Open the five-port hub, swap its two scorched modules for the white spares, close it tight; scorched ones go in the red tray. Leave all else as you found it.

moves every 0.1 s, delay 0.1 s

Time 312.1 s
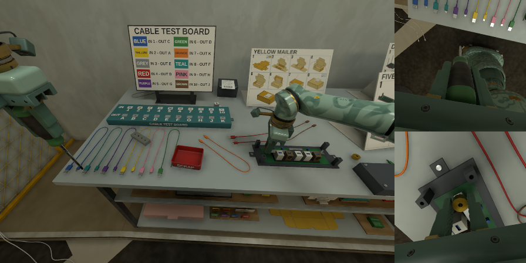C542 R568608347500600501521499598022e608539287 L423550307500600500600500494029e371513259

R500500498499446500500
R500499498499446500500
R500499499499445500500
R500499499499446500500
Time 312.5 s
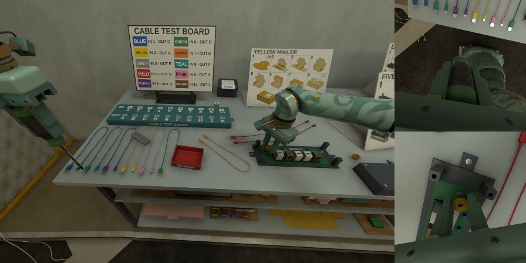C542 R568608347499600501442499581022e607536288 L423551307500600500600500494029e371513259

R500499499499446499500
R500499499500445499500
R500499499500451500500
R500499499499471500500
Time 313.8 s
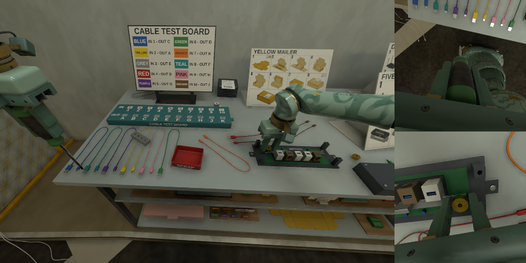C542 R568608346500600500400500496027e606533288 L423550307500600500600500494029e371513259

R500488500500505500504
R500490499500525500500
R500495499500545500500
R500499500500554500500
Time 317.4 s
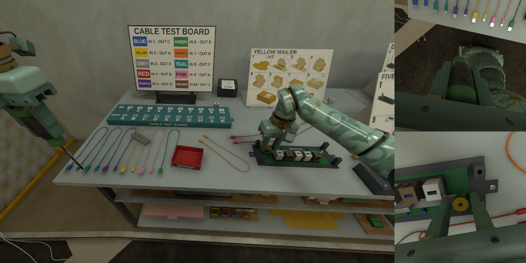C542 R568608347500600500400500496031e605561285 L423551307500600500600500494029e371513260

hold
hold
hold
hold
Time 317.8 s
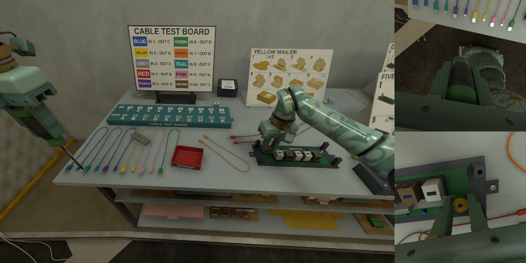C542 R568608347500600500400500496022e605561285 L423551307500600500600500494029e371513260

R500500499500494500500
R500500499500474500500
R500500499500455500500
R499500499500447500500
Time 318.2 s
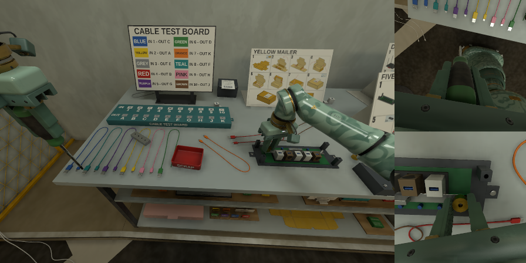C542 R568608347500600500405500469022e606560285 L423551307500600500600500494029e371513260

R499500499500445500500
R499500499499446500500
R499500499499446500500
R499500499500445500500
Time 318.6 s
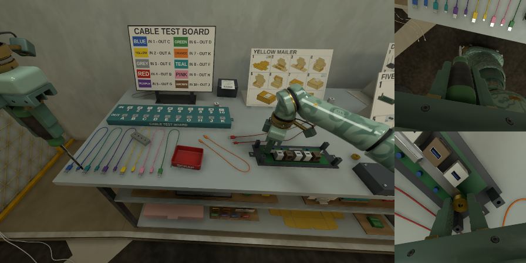C542 R568608347500600500459500409022e607555286 L423551307500600500600500494029e371513260

R499500499500445500500
R499500498499446500500
R500499498499446500500
R500499498499445500500
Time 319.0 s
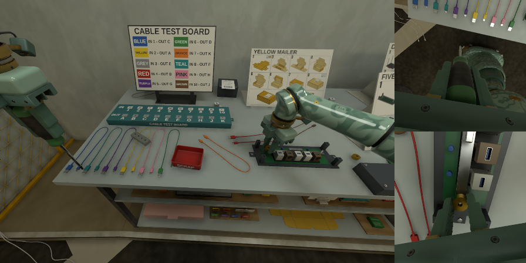C542 R568608347500600500540500408021e608550286 L423551307500600500600500494029e371513259

R499499498499445500500
R500499498499446500500
R500499498499446500500
R500499498499446500500
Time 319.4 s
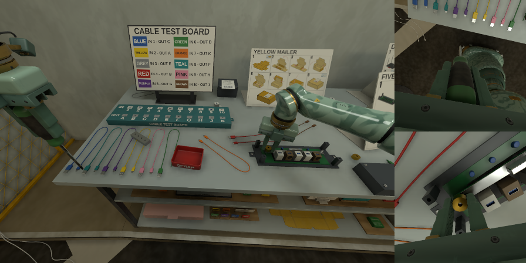C542 R568608347499600501595501469021e608546286 L423551307500600500600500494029e371513259

R500499498499446499500
R500499498499445499500
R500499498499445500500
R500499498499446500500
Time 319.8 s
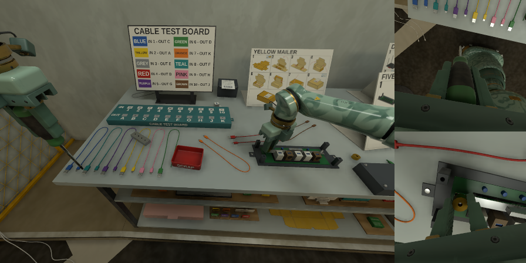C542 R568608347499600500587500550021e608543287 L423551307500600500600500494029e371513259

R500499498499446499500
R500499498499445499500
R500499498499446500500
R500499498499445500500
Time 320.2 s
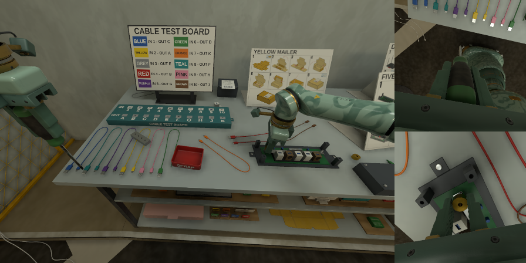C542 R568608347500600500521500598021e608539287 L423551307500600500600500494029e371513259

R500499498499446500500
R500499498499446500500
R500499498499446499500
R500499498499446499500
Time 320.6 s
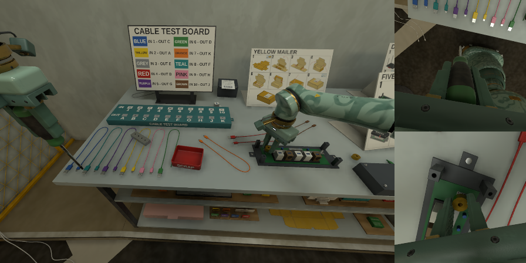C542 R568608347500600501442499581021e607536288 L423551307500600500600500494029e371513259

R500499498499445500500
R500499498499446500500
R500499498499451499500
R500499498499471499500
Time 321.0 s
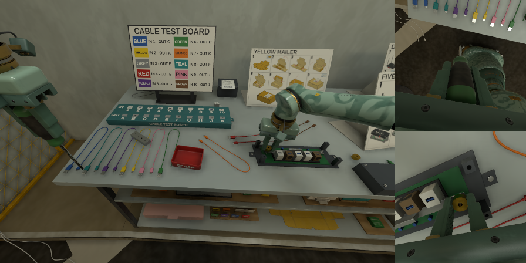C542 R568608347499600501401499512021e607534288 L423551307500600500600500494029e371513259

hold
hold
R500499498499500499510
R500499498499500499506
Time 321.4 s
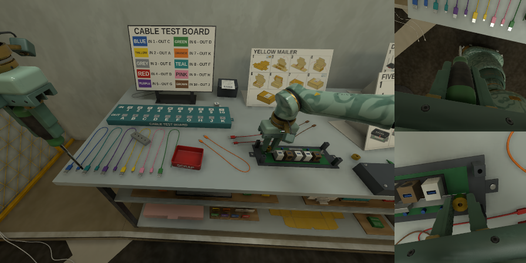C542 R568608347499600501400499495021e607533288 L423551307500600500600500494029e371513259

hold
R500499500500501500500
hold
R500496500
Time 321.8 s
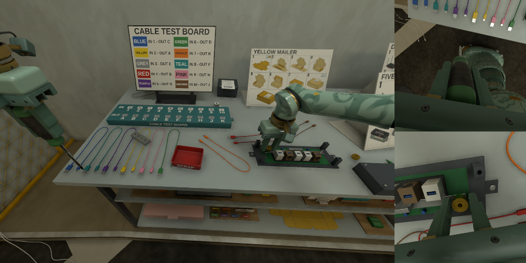C542 R568608347500600500400500496027e606533288 L423551307500600500600500494029e371513259

R500490499500500500504
R500489499500513500500
R500494499500535500500
R500498500501547500500
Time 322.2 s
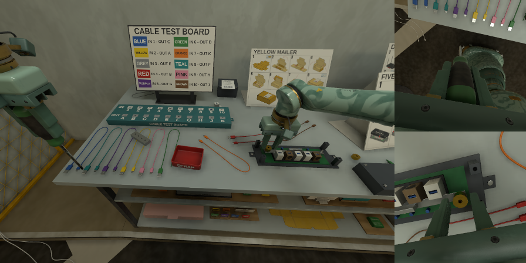C542 R568604347500600500401500512031e607532288 L423551307500600500600500494029e371513260

R500499500501550500500
R500499499500551500500
R500500499500551500500
R500500499500551500500
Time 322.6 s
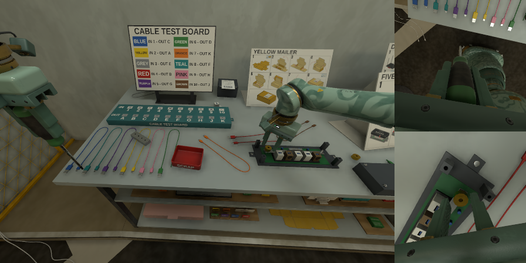C542 R568604346500600500437500578031e607534288 L423551307500600500600500494029e371513260

R500500500501551500500
R500502500501538500500
R500507499500516500500
R500509499500503500500
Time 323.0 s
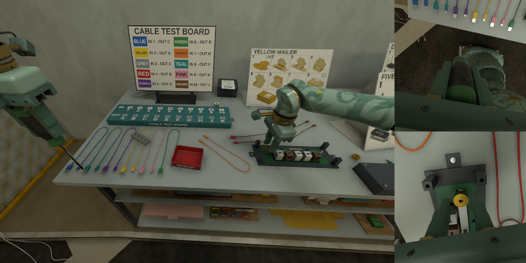C542 R568605347500600500495500600031e608536288 L423551307500600500600500494029e371513260

R500506500500500500469
R500503500
hold
hold
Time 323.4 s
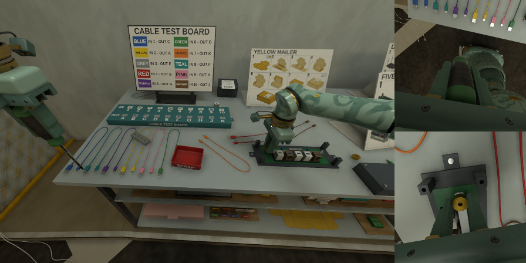C542 R568607347500600500496500600021e607538288 L423551307500600500600500494029e371513260

hold
R500501498500486500500
R500500498500465500500
R500500498499452500500
R500500498499449500500
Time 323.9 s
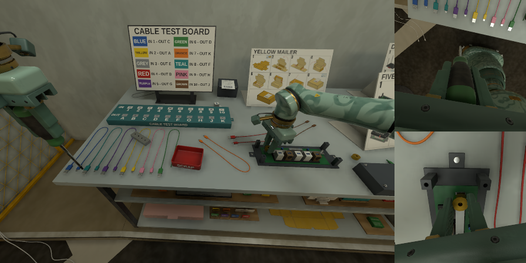C542 R568607347500600500472500596021e607537288 L423551307500600500600500494029e371513259

R500500499500449500500
R500500499499448500500
R500500499499448500500
R500500499500450500500
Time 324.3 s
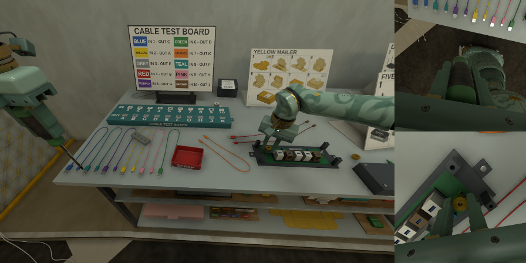C542 R568607347500600500412500547021e607534288 L423551307500600500600500494029e371513260

R500499499500463500500
R500496499499484500500
R500495499
R500496499500500500500
